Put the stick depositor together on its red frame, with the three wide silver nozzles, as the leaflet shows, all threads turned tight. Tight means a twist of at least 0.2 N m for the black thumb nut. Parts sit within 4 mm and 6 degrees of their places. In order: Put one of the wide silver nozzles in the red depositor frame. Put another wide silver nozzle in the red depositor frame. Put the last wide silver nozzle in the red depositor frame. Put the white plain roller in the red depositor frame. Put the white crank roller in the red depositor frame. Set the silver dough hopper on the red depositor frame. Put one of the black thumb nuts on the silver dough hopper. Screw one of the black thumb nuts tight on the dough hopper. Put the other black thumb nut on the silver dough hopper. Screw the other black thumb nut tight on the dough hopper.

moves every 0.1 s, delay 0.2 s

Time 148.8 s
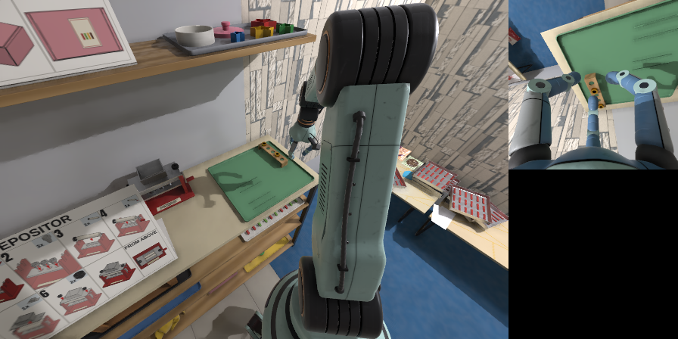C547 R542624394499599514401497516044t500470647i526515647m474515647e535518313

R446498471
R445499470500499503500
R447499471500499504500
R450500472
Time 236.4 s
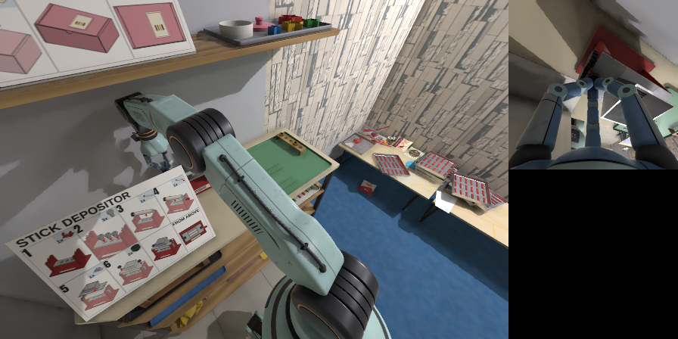C547 R413631381502600502582498557004t500490647i508506647m490504647e476556323

R500500499498442500500t500502499i500498499m502500498
R500500500499441500500m503500498
R500500500498441500500i500498499m502500499
R500500500498441500500i500499500
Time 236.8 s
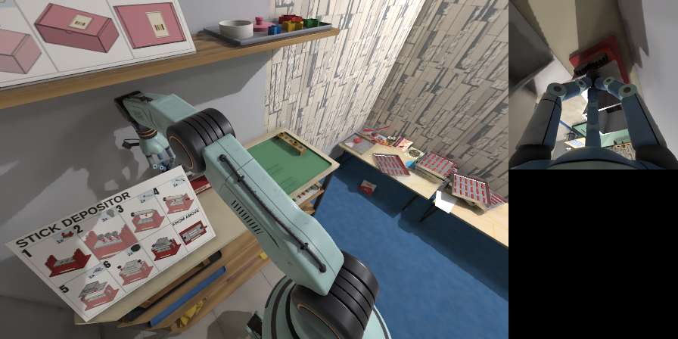C547 R413631381502600501537498593006t500489647i509507647m490505648e477556323

R500500500498441500500
R500500500498440500500
R500501500498441500500
R500501500498441500500
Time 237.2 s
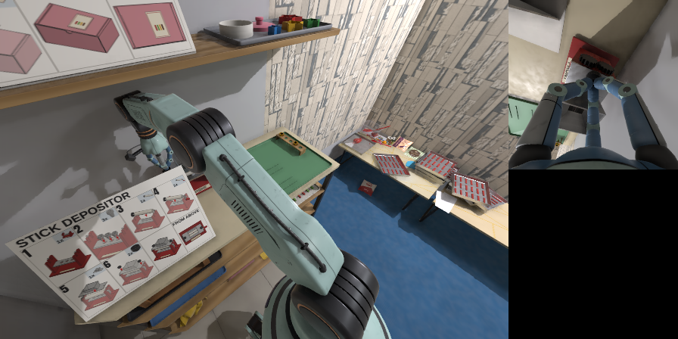C547 R413630381502600501441500581003t500490647i509505647m492505647e477556323

R500500500498441500500
R500500500499441500500
R500500500499441500500
R500500500498440500500
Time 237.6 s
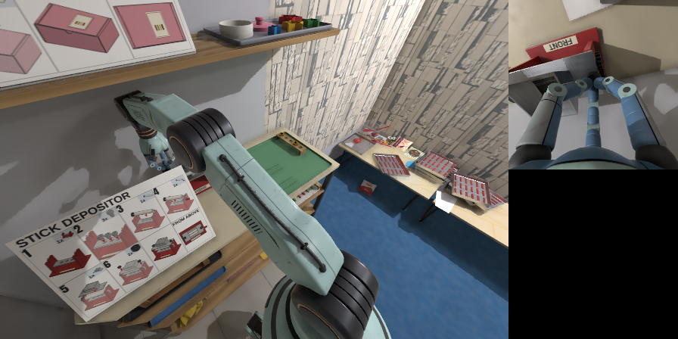C547 R413630381502600501400502505003t500490647i509505647m492505647e477556323

R500501500498441500500
R500501500498441500500
R500500500499441500500
R500500500499441500500
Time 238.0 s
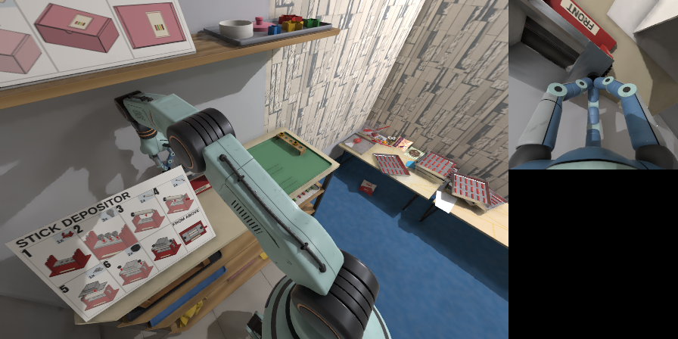C547 R413631381502600501434502425003t500490647i509505647m492505647e477556323

R500500499498441500500
R500501500498445500500
R500507500499465500500
R500512500500492500500
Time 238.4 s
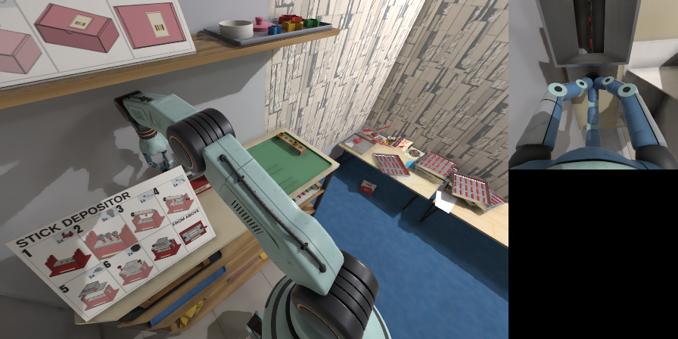C547 R413631381502600501506501400003t500490647i509505647m492505647e476556323

R500509500501523500500
R500509500501547499500
R500509500501558499500
R500509500501561500500
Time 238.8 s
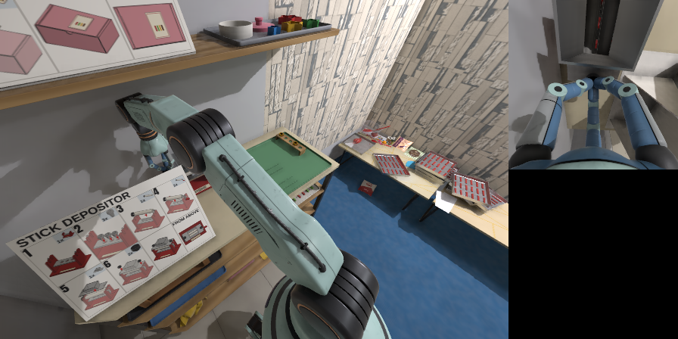C547 R413632381501600502513502401002t500491646i509505646m492505646e476556323

R500509500501561500500t500499501i499501500m499500501
R500509501501561499500
R500509501501560499500i498503501m498499501
R500509501502561499500i497504501
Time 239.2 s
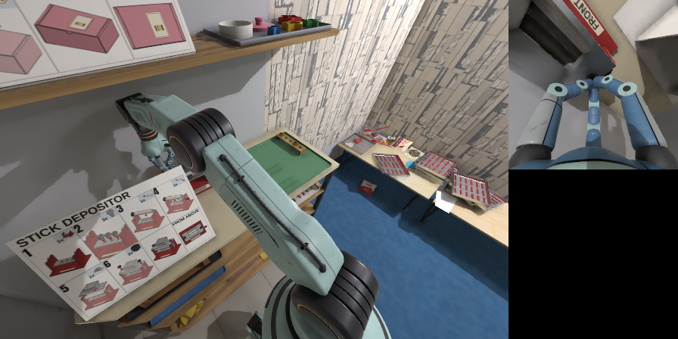C547 R413632381501600502431502428002t500492646i510502646m493506646e476556323

R500509501502560499500i497505501m496498502
R499509501501560500500m495498502
R499509501501560500500i497507502
R499509501501561500500m495499502
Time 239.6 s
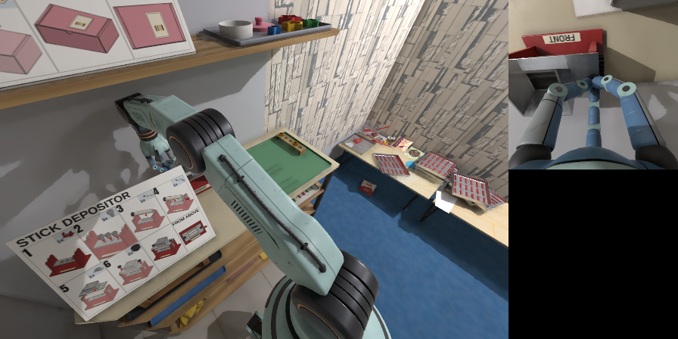C547 R413632381502600502400502498001t500492646i509501646m494505646e476556323

R499509501502561500500i497508502m494499502
R499509502502561500500
R499509502501560500500i498509502m495500502
R499510502501561499500i499509502m495500502
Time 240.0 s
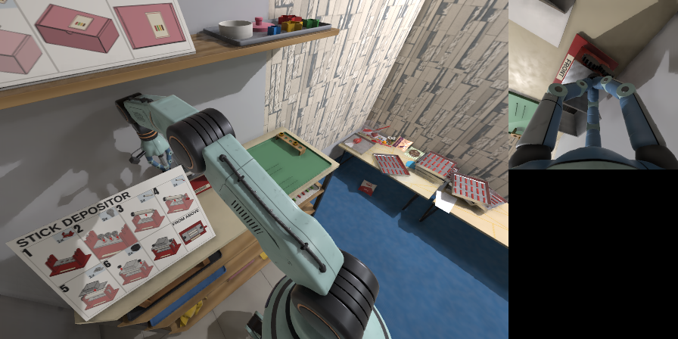C547 R413632381501600502445499583001t500491646i508501646m493504646e476556323

R500510501502560499500t500498501i500507501
R500510501502560500500i502505501
R499510501502560500500
R499510502501557499500
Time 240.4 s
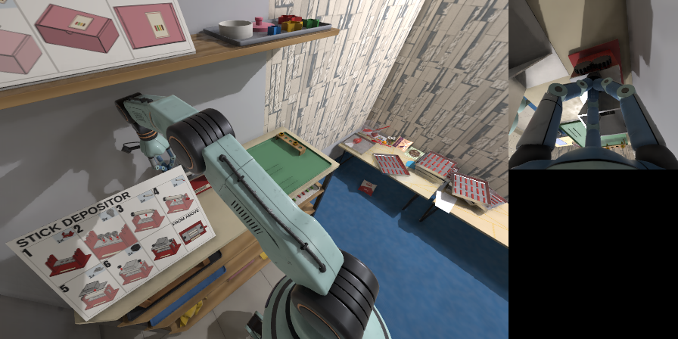C547 R413632381502600502520498598001t500491646i506504646m492504646e476556323

R499510502501537499500i502503502
Rt500497502i502503502
R499510501500503500500i503502502
hold
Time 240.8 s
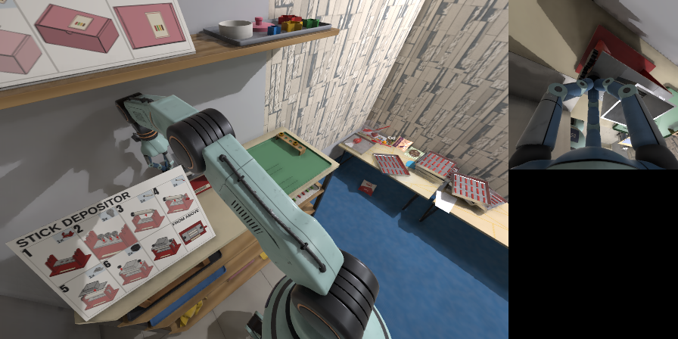C547 R413632381502600502582498557002t500491646i507506646m492505646e476556323

R499508501t500490502i509505502m489502502
R499502501t500479501i521512501m478509501
R499494501500497499500t500476501i524513501m475511501
R499493500500480499500t500478501i522512500m484509500
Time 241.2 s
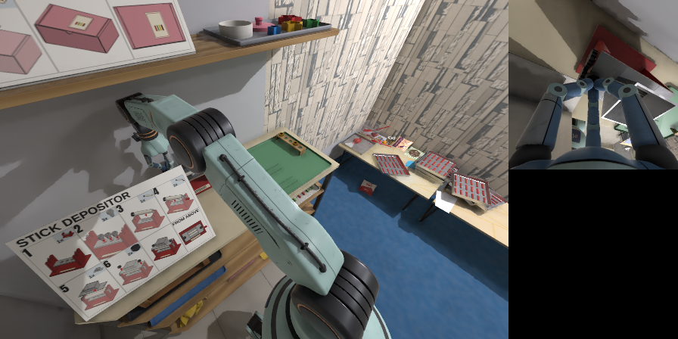C547 R413632381501600501582498557005t500490646i508507646m490505646e476556323

R499496500500461498500t500496499i505501499m499503499
R499499500500453497500t500504499i496496499m506499499
R499500501500451497500t500507500i493495500
R500501501499450497500t500504500m505501500
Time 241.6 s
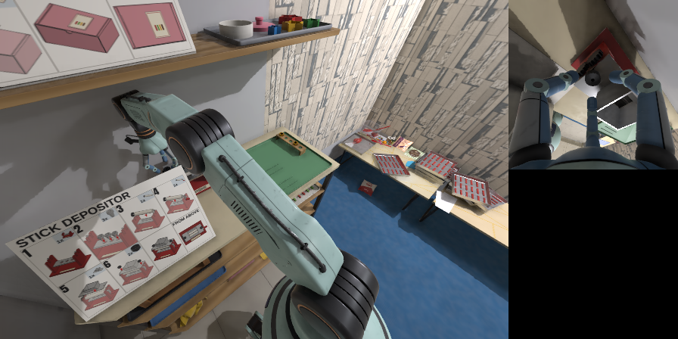C547 R413629381504600503554496584049t500468647i529518647m472513647e476556323

R501501501498451497500
R501502501498451496500m501504501
R500502501498450495500m499505501
R500501501497451495500m498504502
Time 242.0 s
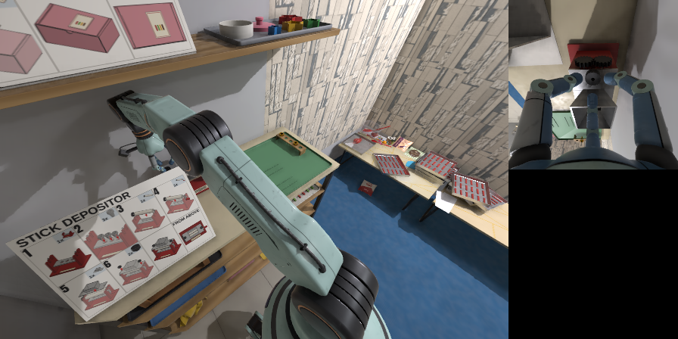C547 R413629381506600506482495598035t500473647i523514647m480510645e475557322

R500500501497450495500m497503501
R499500500497451495500m498500500
R499501500497455495500m499499500
R500507500498471497500
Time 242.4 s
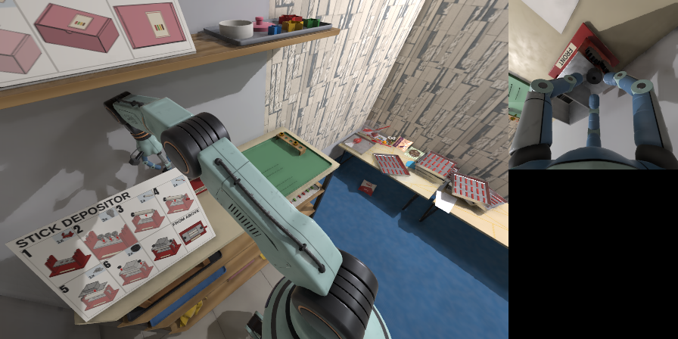C547 R413629381509599509420502560037t500473647i523514647m478515647e474557321

R500512500
R501513500500498499500m500499500
R501512500500499499500
R500507500500499500500
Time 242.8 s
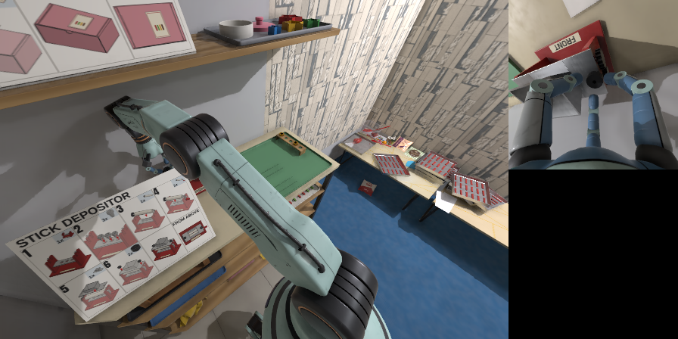C547 R413633382510599510404507528037t500473647i523514647m477514647e474558321

hold
hold
R500500500500492500500t500506500i495497500m506497500
R500500499500486500500t500512500i490494500m511493500
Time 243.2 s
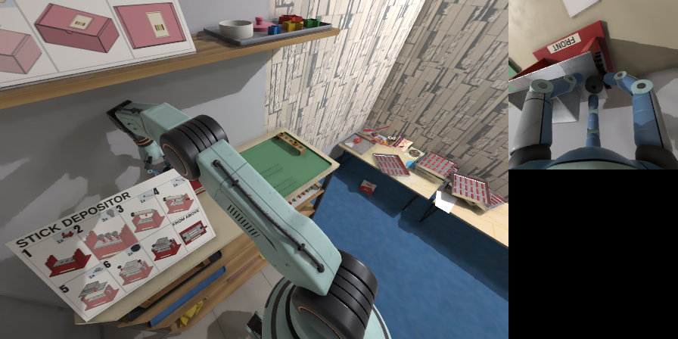C547 R413635382511599510404507527037t500473647i523514647m477513647e473559321

R500499499500490500500t500512500i490494500m511493500
Rt500504500i497498499m502499499
Rt500507495i489492492m509495493
Rt500513491i480487486m517491487
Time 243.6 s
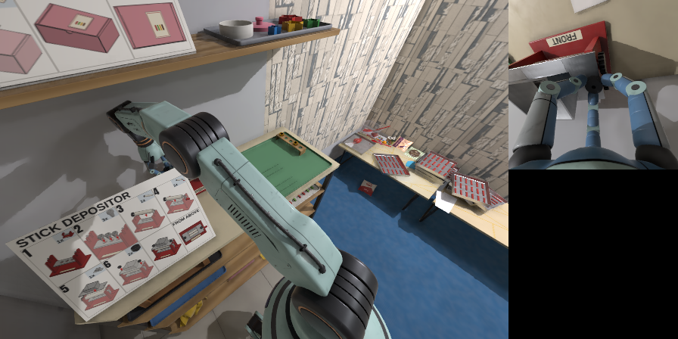C547 R413635381509599512401507514023t500481648i519511648m485509648e474557320

Rt500516491i478486486m518490488
Ri479487487
R501499500500506500500t500515492
R501499500500513500500
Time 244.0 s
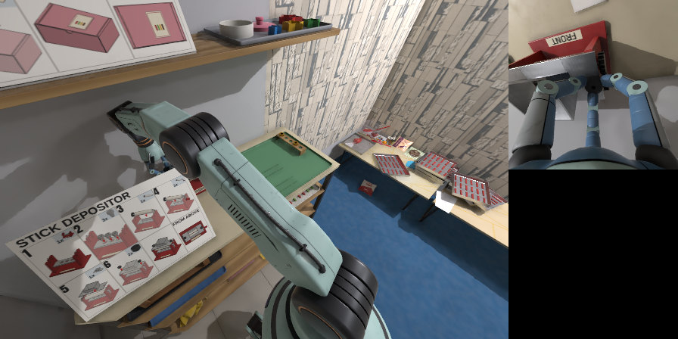C547 R413635381509599512401508514020t500481646i518511646m486507645e474557320

R500499500500515500500m516491490
R500498500500515500500
R500499500500513500500
R500499500500509500500t500518490i474488484m517487488
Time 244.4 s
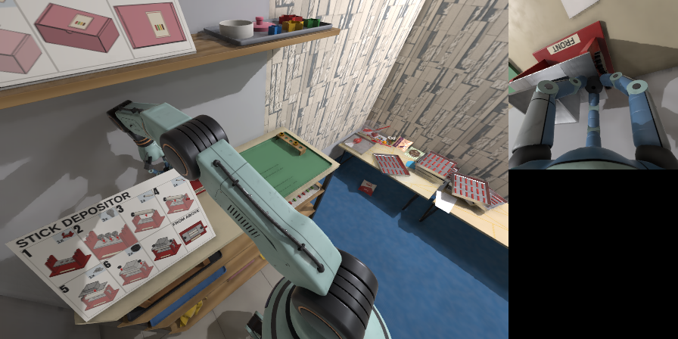C547 R413635381511599510405507531020t500481646i519509646m487509645e473559321

R500498500500506500500t500520489i471488482m519485486
R500498500501505500500t500522487i468487479m521483484
R500499500501504500500m521482484
R500498500500504500500m520482484
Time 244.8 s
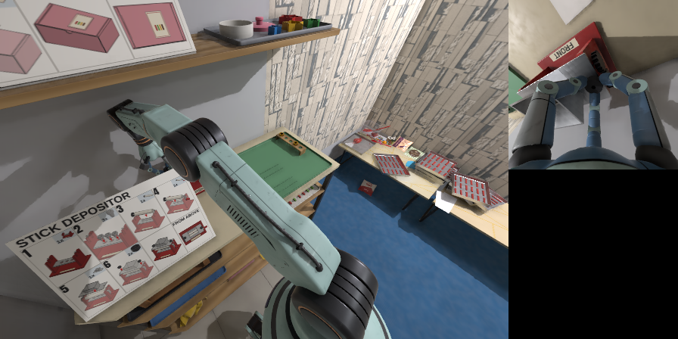C547 R413635381512599508410507543020t500482645i519508646m488510644e473561322

R500498500500504499500i468488479
R500498500500505499500
R500498500500505500500
R501498500500504500500
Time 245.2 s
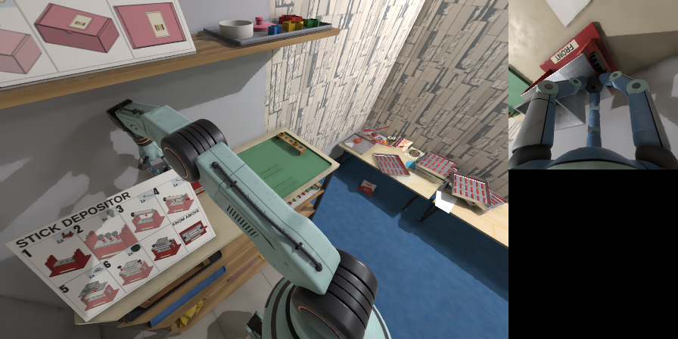C547 R413635381513599508413508548020t500482645i519508646m488509644e472562322

R501498500500504500500i467489479m519481484
R500498500500504500500
R500498500501505500500
R501498500501505500500
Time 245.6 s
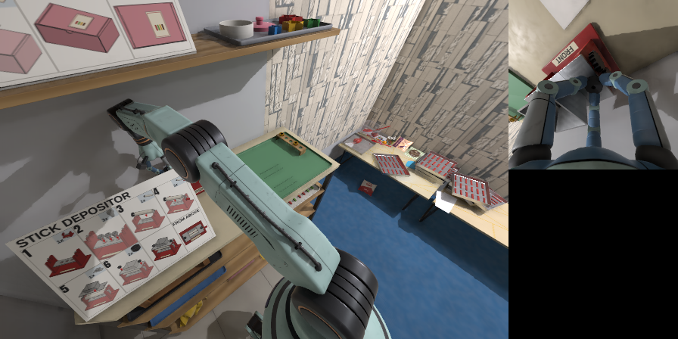C547 R413636381513599506415507553020t500482645i519508646m488509644e472563322

R501498500500504499500
R501498501500504499500t501522487i467489478m519481484
R500498501500505500500
R501498500500505500500t501522487i466490478m518480485
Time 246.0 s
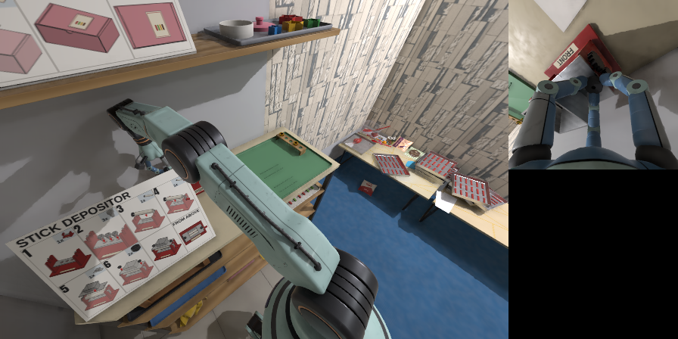C547 R413636381513599506419508558020t500482645i519508646m488509644e472563323

R501498500500504500500
R501498501500504500500
R501498501501505500500
R501498501501505500500
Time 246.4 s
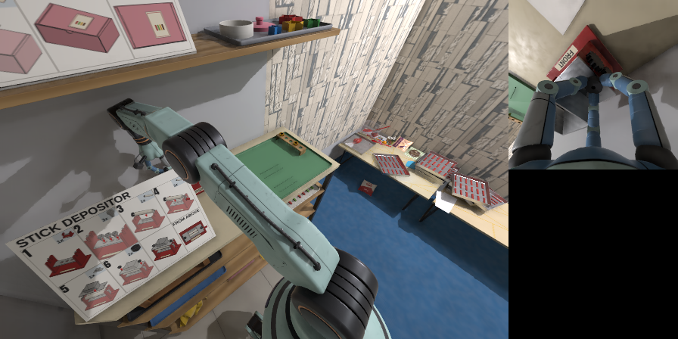C547 R413636381513599505422507562020t500482645i518509646m487509645e472564323

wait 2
Rt501517490i475489485m516487489
Rt500506497i490497496m505494497
Rt500499500i501501500m499500500
Rt500497500i502502500m497501500
Rt500496500i502503500m495502500
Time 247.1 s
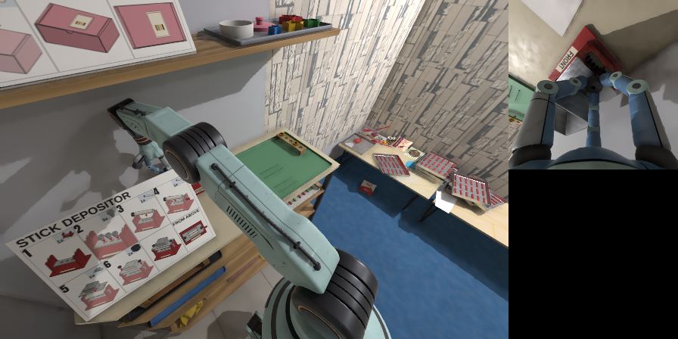C547 R413635381513599505425507566020t500482645i519508646m487509645e472564323

hold
Rt500499500
hold
R500501500499499500500
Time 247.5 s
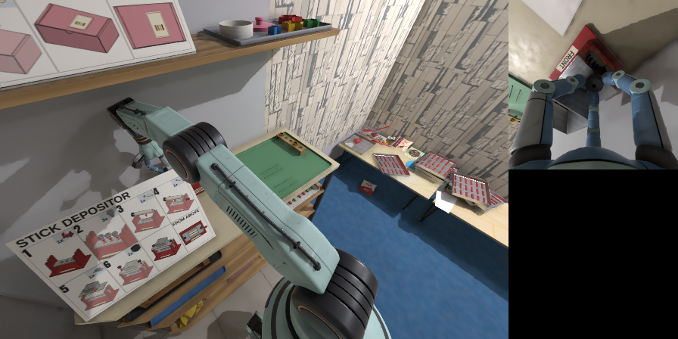C547 R413635382513599505425507566028t500477646i522511646m484510645e472564323

R500501500499492500500
R500500500500485500500m498501501
R500499499500481500500t500499500m496502501
R500500499500479500500t500498501i500501500
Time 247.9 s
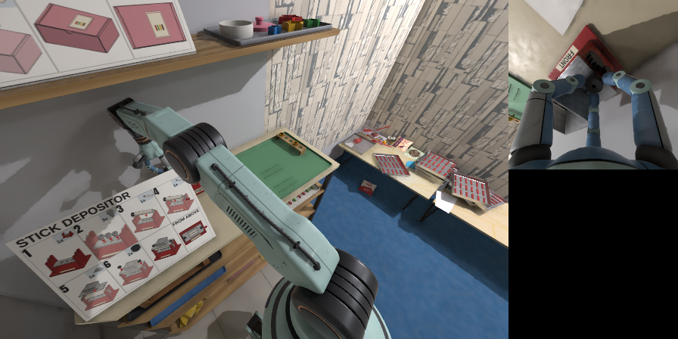C547 R413635382513599505422507562029t500477645i522511646m483511645e472564323

R500501499500479500500m496501501
R499500499500482500500
R499499500500489501500t500499500
Rt500499500
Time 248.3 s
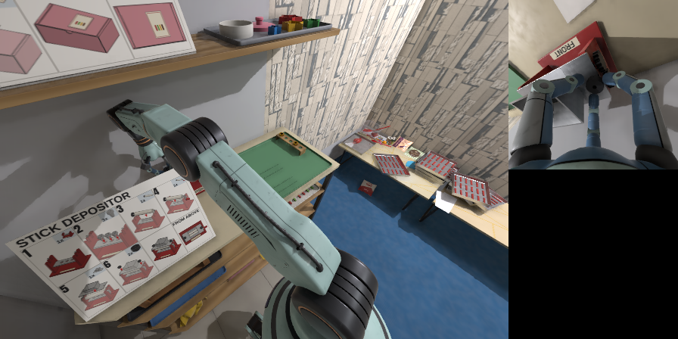C547 R413635381512599509407508536033t500476646i522512646m479513646e473560322

R500500500500500500500i501501500
Rt500499500
R500500500500499500500t500505500i495498500m505497500
R500499500500492500500t500511500i490495500m510494500
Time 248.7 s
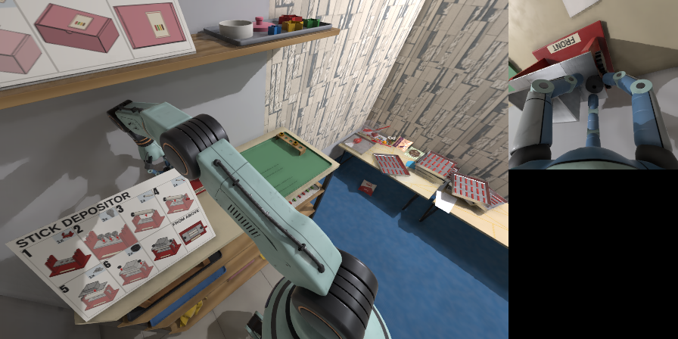C547 R413635382510599510404507527034t500475646i522512646m478513646e473558321

R500499499500487500500t500511500m510494500
R500500499500490500500t500502500i498498499m502499499
Rt500506495i489492493m508495494
Rt500513491i482487487m517491488
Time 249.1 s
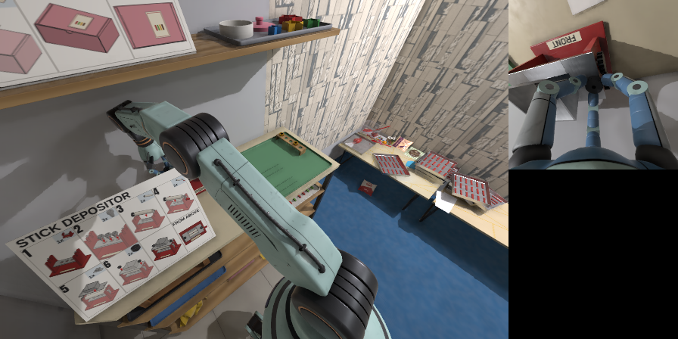C547 R413635381509599511402507516023t500481647i518512648m484509647e474557320

Rt500515491i480486486m519490487
Ri481487488m518491489
R501498500500501500500
R501498500500506500500t500514493
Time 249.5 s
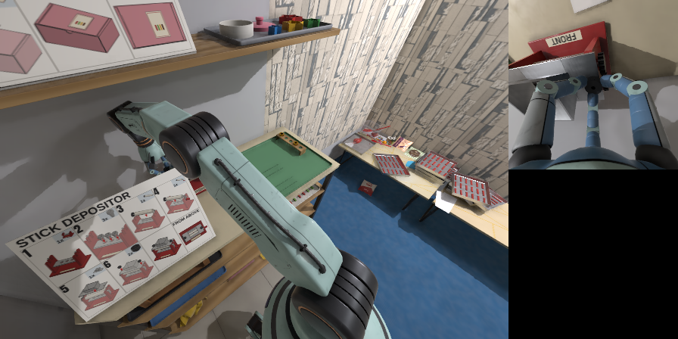C547 R413635381509599512401507513020t500482645i517510646m485508645e474557320

R501498501500512500500t500515492i480487487m518490488
R501498501500516500500t500517491i477485485m521488486
R500498500500516500500t500520489i473485482m523486484
R500498500500513499500t500521488i470485480m523484483
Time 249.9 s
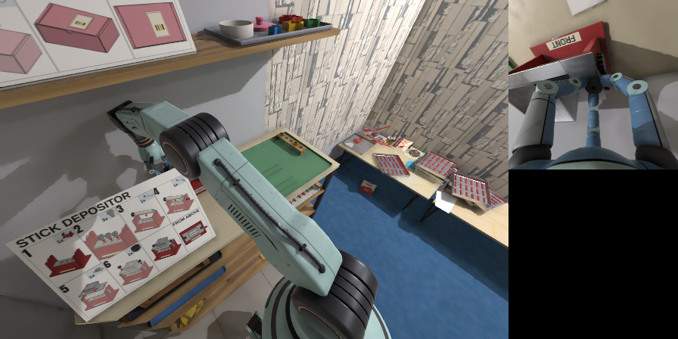C547 R413635381510599510403507522021t500482645i518510646m486509645e474558321

R501498500501509499500i469487480m521484484
R501498499501507500500i468488480m520482484
R501498499500505500500
R500498499500504500500i468490480m519481484
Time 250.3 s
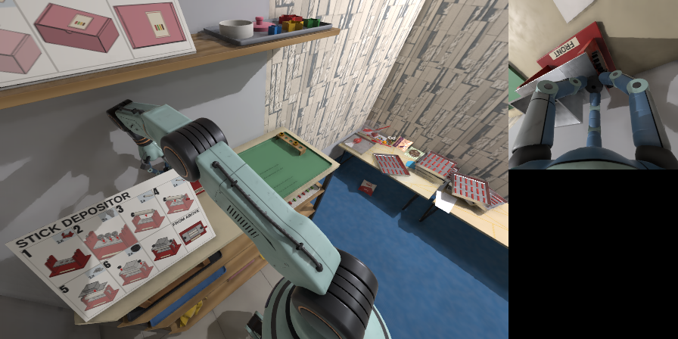C547 R413635381512599508408508539020t500482645i520507645m489510644e473561322

R500498499500504500500
R501498499500505500500i467491480m518480484
R501498499500505500500
R500498499501504499500
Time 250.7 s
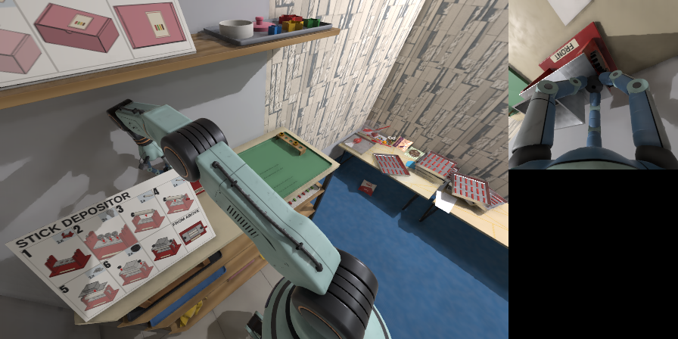C547 R413635381512599508411507546020t500482645i520507645m489510644e473561322

R500498499501504499500
R500499499500505500500
R500499499500505500500t501521488i469486480m519485485
R500498499500505500500
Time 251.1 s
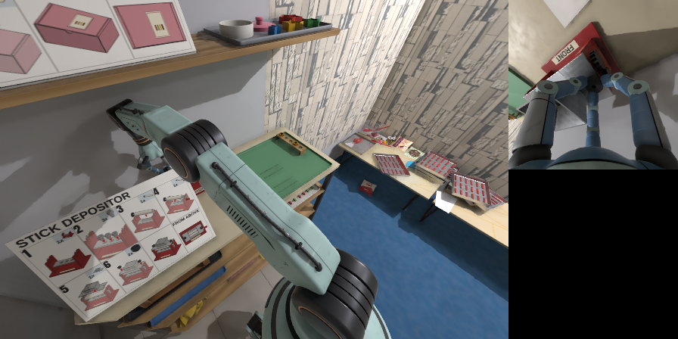C547 R413635381513599507414507551019t500482645i518511645m487507644e472562322

R500498499500505500500
R500498499500505499500
R500498499501504499500
R500498499501504500500t501521488i470485480m519486486
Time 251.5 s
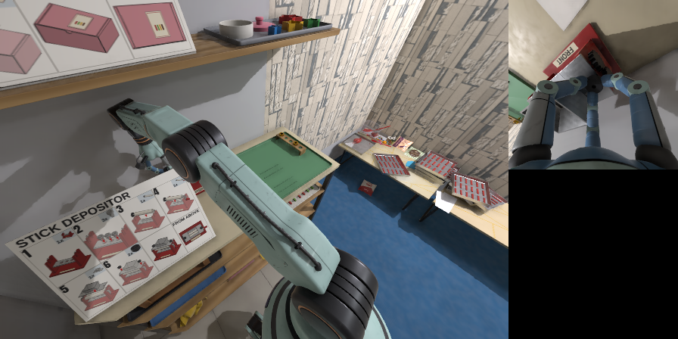C547 R413635381513599506418507556019t500482645i518511645m487506644e472563323

R500498499500505500500
R500498499500505500500
R500498499500505500500
R500498499500505499500
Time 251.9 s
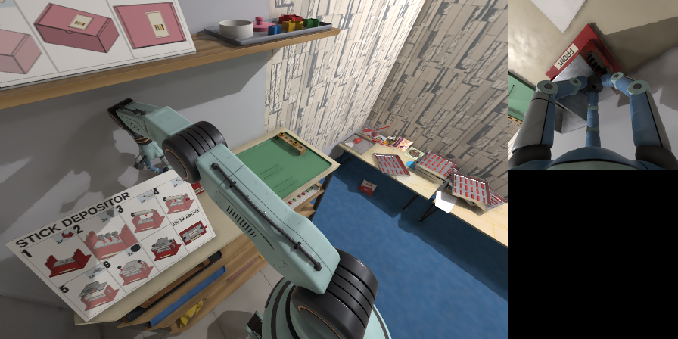C547 R413635381513599505421507560019t500482645i519510645m488507644e472564323

R500498499500505499500
hold
hold
Rt501522487m517486487
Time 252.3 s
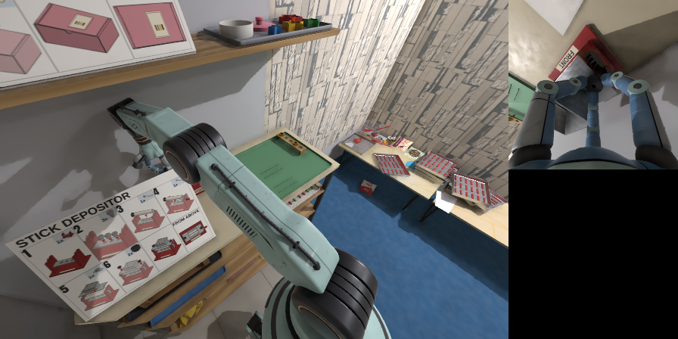C547 R414635382514599504424508565019t500482645i519510645m488507644e472565323

Rt501521487
Rt501521487
Rt501521487
Rt501521488
Rt501517491i474488485m514489491
Rt500507497i489495496m506495497
Rt500499500i501500500m499500500
Rt500497500i502501500m497501500
Rt500496500i502502500m497501500
hold
Rt500499500i501501500
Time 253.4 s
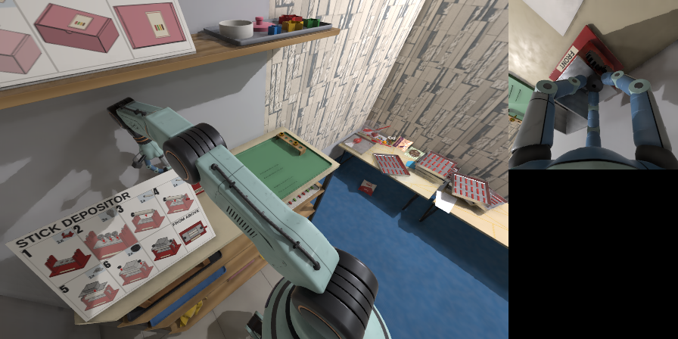C547 R413635381514599504425508566024t500479646i522510646m486509645e472565323

Ri499500500
hold
R500501500500494500500
R500501500500487500500
R500500500500484501500m497502500
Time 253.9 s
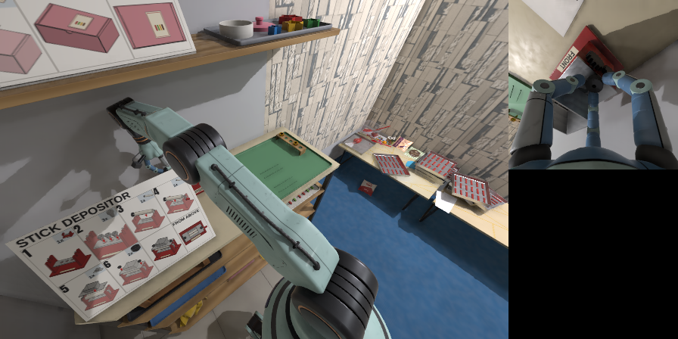C547 R413635381514599504425508566027t500477645i522511646m485509645e471565323

R500499500500485501500
R500499500500490500500
hold
hold
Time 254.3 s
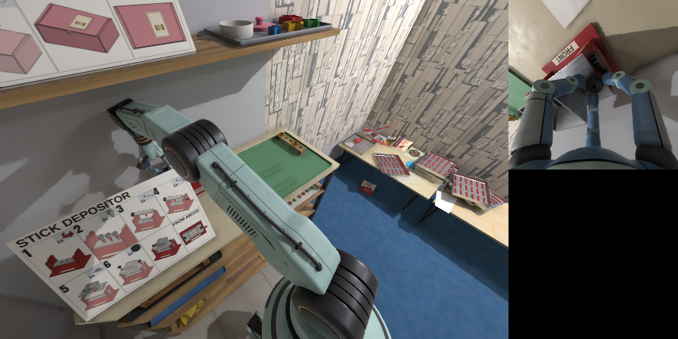C547 R413635382512599507413507549029t500477645i522511646m483510644e472562322

R500490500
R500480501500500501500i500499499
R500472505496500505500
R503471511491500509500t500498500i501501500m498501501
